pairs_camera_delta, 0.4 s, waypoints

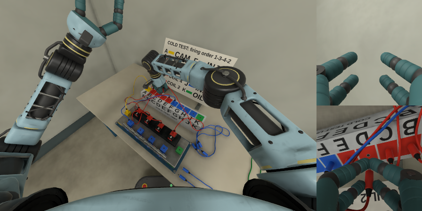R 18 -96 657, 22 46 86, -62 -62 48, 0, tips 19 -5 130, 19 6 130, -19 12 132, -19 -13 131. L -119 -272 258, 65 -73 -19, 60 34 73, 30, tips 19 23 131, 19 -24 131, -19 -24 131, -19 23 131. Base. Head -2 52. Camera 1459, 0 -61 -79

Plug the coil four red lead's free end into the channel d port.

R: position x=+2 y=+6 z=+9 rotation rx=+0.7 ry=+0.2 rz=-1.5 thumb thumb_x=+0 thumb_y=+9 thumb_z=-4 index index_x=+0 index_y=-14 index_z=-7 middle middle_x=+0 middle_y=-21 middle_z=-10 ring ring_x=+0 ring_y=+20 ring_z=-9 | L: position x=+0 y=+0 z=+0 grip=+1 thumb thumb_x=+0 thumb_y=+1 thumb_z=+0 index index_x=+0 index_y=+0 index_z=+0 middle middle_x=+0 middle_y=+0 middle_z=+0 ring ring_x=+0 ring_y=+0 ring_z=+0 | base forward=+0 left=+0 turn_left=+0.0 | head pan=+0.1 tilt=+0.0
